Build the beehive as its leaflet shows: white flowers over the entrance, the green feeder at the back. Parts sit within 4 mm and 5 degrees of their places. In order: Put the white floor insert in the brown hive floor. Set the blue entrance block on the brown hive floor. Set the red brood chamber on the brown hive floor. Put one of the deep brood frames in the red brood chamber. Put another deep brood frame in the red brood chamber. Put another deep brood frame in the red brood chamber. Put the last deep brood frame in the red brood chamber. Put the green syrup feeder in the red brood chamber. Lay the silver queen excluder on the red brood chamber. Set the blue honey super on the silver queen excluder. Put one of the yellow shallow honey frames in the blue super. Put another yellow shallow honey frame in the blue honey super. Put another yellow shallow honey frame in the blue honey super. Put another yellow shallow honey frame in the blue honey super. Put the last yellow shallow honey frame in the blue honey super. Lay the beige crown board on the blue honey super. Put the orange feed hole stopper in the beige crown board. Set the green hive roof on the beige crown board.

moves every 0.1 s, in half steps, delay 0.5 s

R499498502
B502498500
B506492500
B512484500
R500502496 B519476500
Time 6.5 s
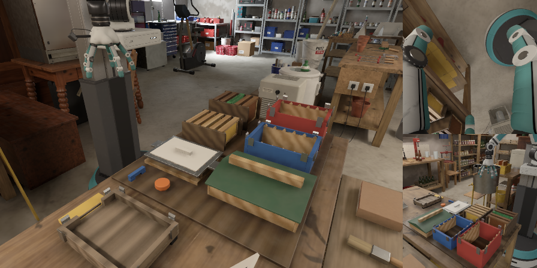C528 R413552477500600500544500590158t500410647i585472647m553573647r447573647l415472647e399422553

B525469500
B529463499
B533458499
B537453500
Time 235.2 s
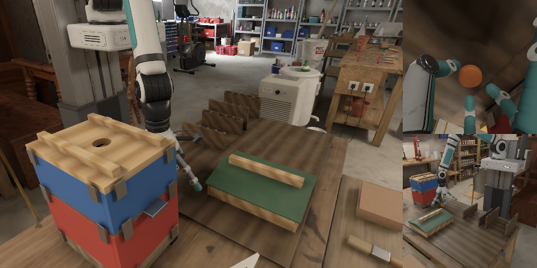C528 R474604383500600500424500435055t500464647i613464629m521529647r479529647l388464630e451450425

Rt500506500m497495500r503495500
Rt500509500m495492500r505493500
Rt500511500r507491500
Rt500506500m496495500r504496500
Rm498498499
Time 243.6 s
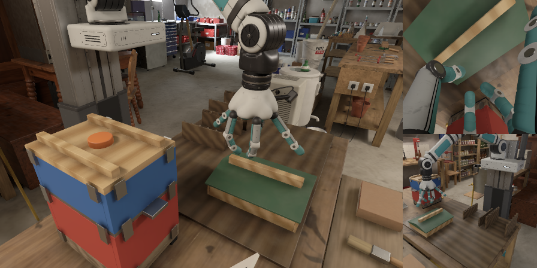C528 R531575375500600501443500418034t500475647i610464632m515520646r485521646l387463629e470455436

hold
hold
hold
R499498502
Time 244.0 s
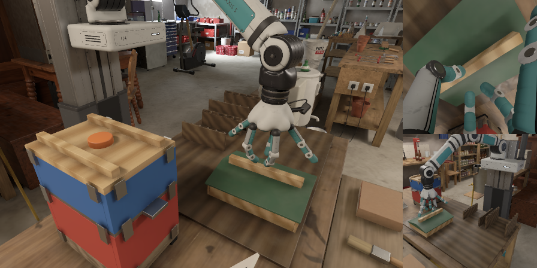C528 R542584380499600500446500416034t500475647i610464632m515520646r485521646l387463629e477467438

hold
R497508501
R497520501
R497528501
R497530501
R496528502
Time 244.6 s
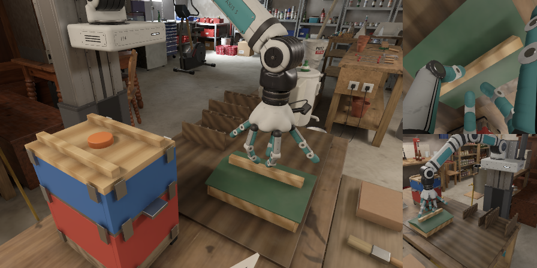C528 R542584381500600500447500415034t500475647i610464632m515520646r485521646l387463629e477467438

R496522502
R497510501
hold
hold
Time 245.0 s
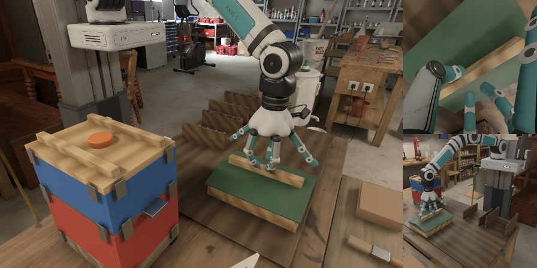C528 R542589381500600500447500415034t500475647i610464632m515520646r485521646l387463629e478472438

R499500502t500504500i503499497m499498500r502497500
Rt500507500m496495500r504495500
Rt500510500m494493500r506492500
Rt500507500m493491500r507491500
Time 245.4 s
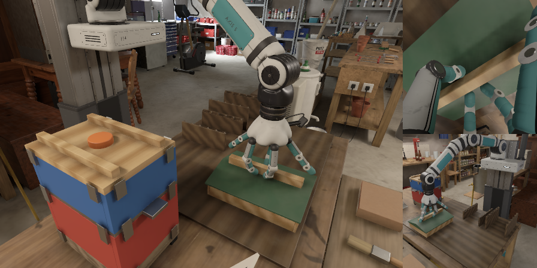C528 R542593381500600500447500415034t500475647i610464632m515520646r485521646l387463629e478474437

Rt500506500m496494500r503496500
Rt500502499m500499500r501498499
Rt500511493i501500499m496494495r504492494l502501502
Rt500519488i498500502m492488491r509486490l506502505
Rt500521486i495501504m490485489r510484489
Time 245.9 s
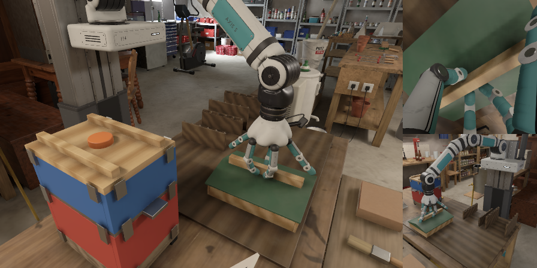C528 R542593381500600500447500415024t500481647i610464632m512517646r488517647l387463629e478474437

R497496501t500523485i494502505m490483488r511482488l506502505
Rt500524484i494502505m490482488r511481487l506502505
Ri494502505m491482488l506502505
Rr509481487l506502504
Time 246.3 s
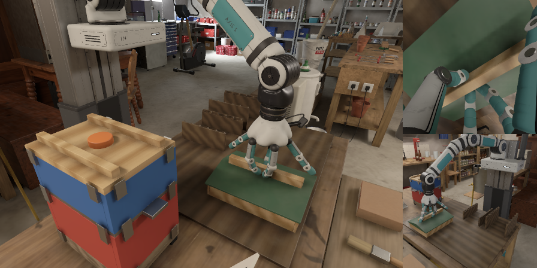C528 R542593381500600500447500415016t500484647i610465632m509514647r491514647l388464630e478474437

Rl506502504
Rm492482488l507502504
R496494500l507502504
Rl507502504
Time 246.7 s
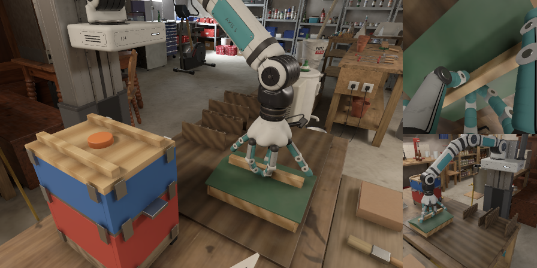C528 R542594381500600500447500415014t500485646i604466637m508513645r493513646l395466636e478474437

R498494499
Rr508480487l505502502
R499494502
R499492502
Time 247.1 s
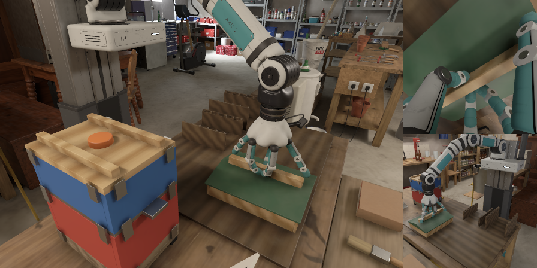C528 R542594381500600500447500415014t500485646i600467640m508513645r493513646l403468641e478474437

R497484501m493481488
R493472500
R483454494
R472436489t500524483r507480487
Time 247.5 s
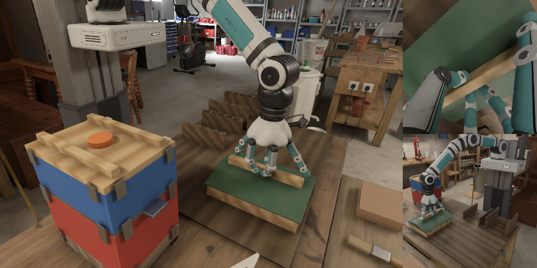C528 R542593380500600500447500415014t500485646i600467640m508513645r492513646l410471645e478474437

R460420484
R453408481
R448402478
R448402478m494481488r506479487
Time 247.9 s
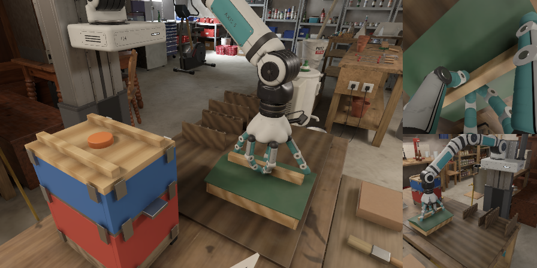C528 R541590380500600500447500415014t500485646i600467640m508513645r492513646l411471645e478472437

R449402479
R449402479
R449402479
R449402479
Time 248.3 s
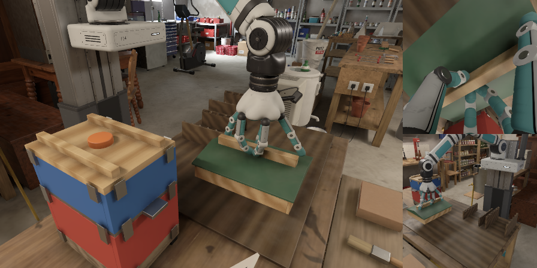C528 R532573376501600500447500415014t500485646i600467640m508513645r492513646l411471645e472457437

R448402481m495480488r506479487
R446404480
R438414474
R425430468
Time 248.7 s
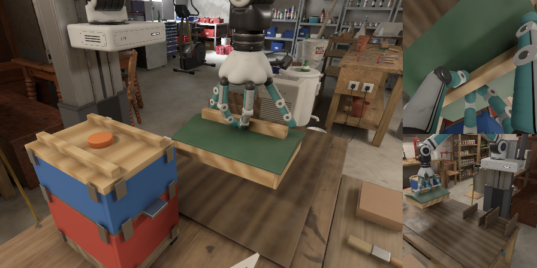C528 R520549370501600500447500415014t500485646i600467640m508513645r492513646l411471645e461439439

R414456464
R405480460
R401494458m496481488r505479487
R399496457
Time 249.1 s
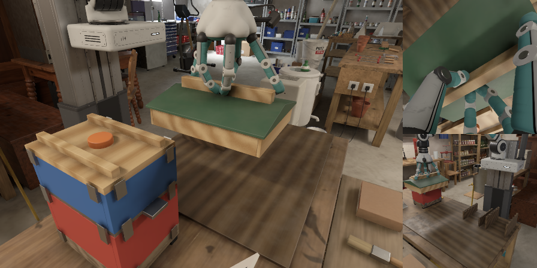C528 R510532366501600500447500415014t500485646i600467640m508513645r492513646l411471645e454431442

R401496458
R400496459
R405496463
R413496465t500525483m497481490r504479488
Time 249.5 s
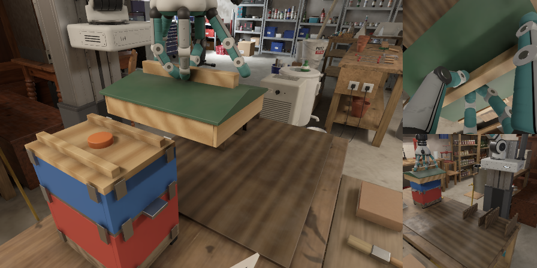C528 R491524357501600500447501415014t500485646i600467640m508513645r492513646l411471645e445426441

R435496475
R458496485
R480494494
hold
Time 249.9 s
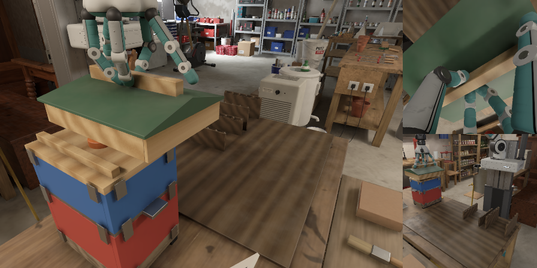C528 R469525346501600500447501415014t500485646i600467640m508512645r492512646l411471645e436426437

hold
hold
hold
R500496504m498481489r503479488
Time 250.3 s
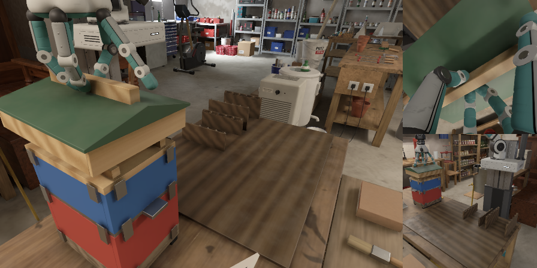C528 R457525341501600500447501415014t500485646i600467640m508512645r492512646l411471645e431428434

hold
R501496506
hold
hold
R498494503
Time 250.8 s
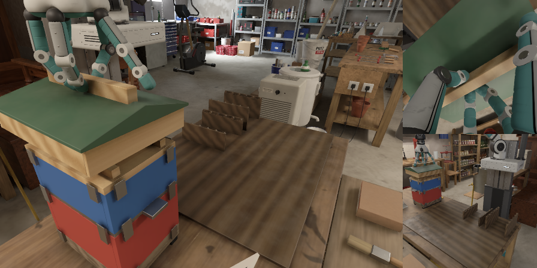C528 R456525341500600500447500415014t500485646i600467640m508512645r492512646l411471645e430428433

R498500503503498499500
R498512503504498498500t500526482m499481490r502479488
R499526502505498496500
R499532502504498498500
R500532504
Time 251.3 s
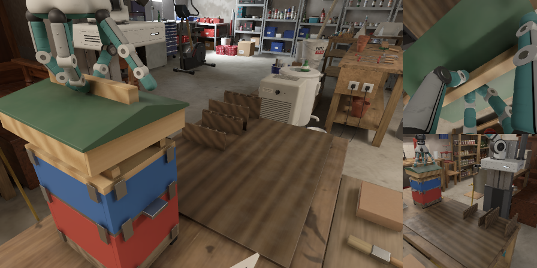C528 R457525341500600500447500415014t500484646i600467640m508512645r491512646l411471645e430428434

R500524504
R500518504
R500514504
R500512504
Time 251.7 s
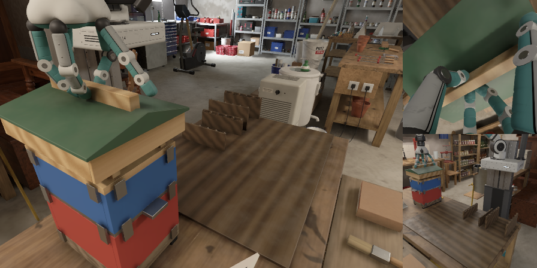C528 R457529341502600503448503415014t500484646i600467640m508512645r491512646l411471645e430430431

R501510503m500481490r502480489
R499506502
hold
hold
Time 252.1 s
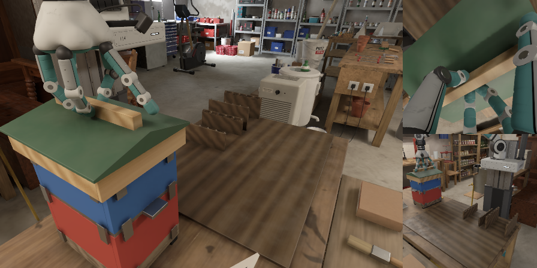C528 R457536341502600504448504414014t500484646i600467640m508512645r491512646l411471645e431432429

R498498503t500520487m497487493r505486492
Rt500507496m500495498r500494498
Rt500499500m501500500r499500500
Rm501500500r499500500
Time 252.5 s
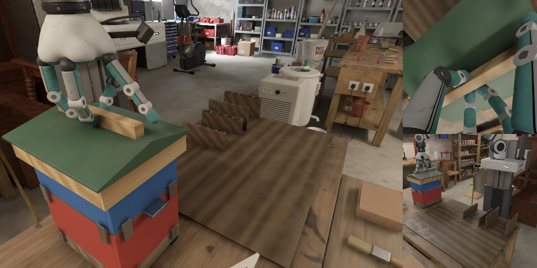C528 R457539341502600504448504414014t500484646i600467640m508512645r491512646l411471645e431434428

R500498504m501501500r499501500
Rt500500499r499501500
Rt500497500i501500499m502502500r497502500l498499499
Rt500493499i505499496m506506500r494506500l491497495
Rt500491500i508498494m508509501r493508500l487496493
Rt500494500i509497492m505506501r495506500l483494490
Rt500498500i508497493m502503501r498503500l486495490
Rl490496492
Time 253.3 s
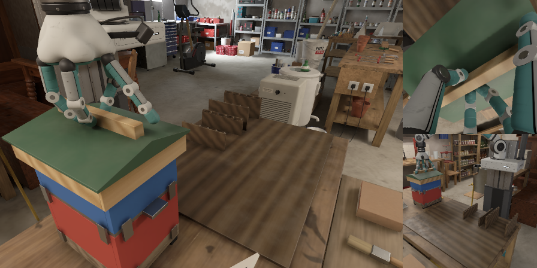C528 R457539341502600504448504414019t500482647i600467640m509514646r491514646l411471645e431434428

R499494502l496499496
R499478502l495499495
R498460503t500498500m501502500r499502500l496499496
R493442507t500494500i504499496m503504500r497505500l495498495
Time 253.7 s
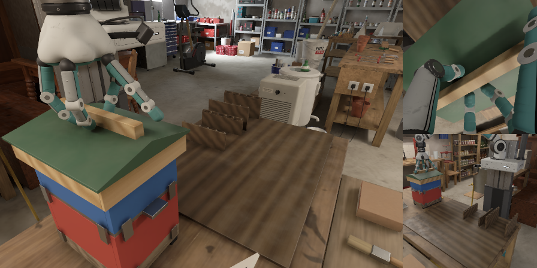C528 R457539341502600504448504414036t500473647i608465634m515521646r485521646l395466636e431434428

R484432514t500491500m505507500r495507500
R468434524t500489500m507509500r493509500
R455442533t500489500m507510500r493510500l498499498
R457456530t500492500m506508500l498500498
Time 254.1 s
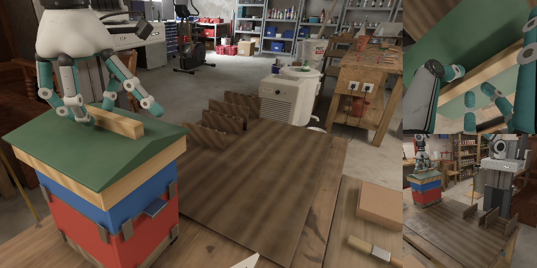C528 R457536341502600504448504414036t500474646i608465633m515521647r485521646l392465634e431433429

R469470523t500495500
R484486514
R494494506l495498495
hold
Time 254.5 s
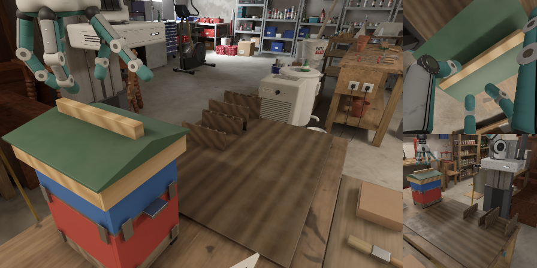C528 R452523344502600503448504414055t500464646i608465633m521529647r479529646l391464633e428426434

R499498502
hold
Rl498499498
hold
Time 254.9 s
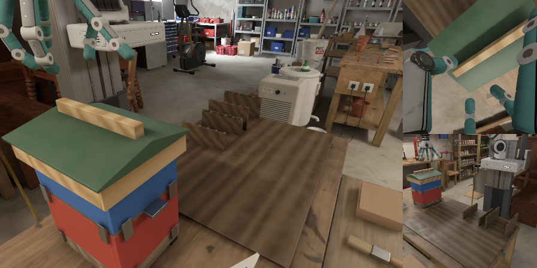C528 R446518348502600504448504414069t500457647i608465633m525535647r475534646l393465634e425421440

hold
hold
Rl496499496
hold
hold
Rl498500498
hold
Rl495499496
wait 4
Rl498499498
hold
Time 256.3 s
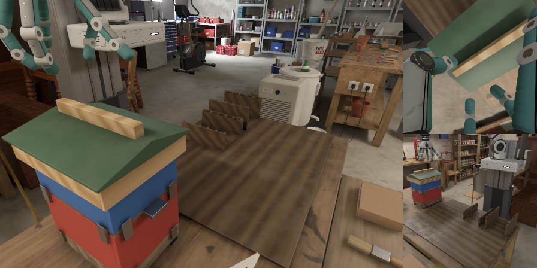C528 R446518348502600504448504414070t500457647i608465633m525535647r475535646l393465634e425421439

done
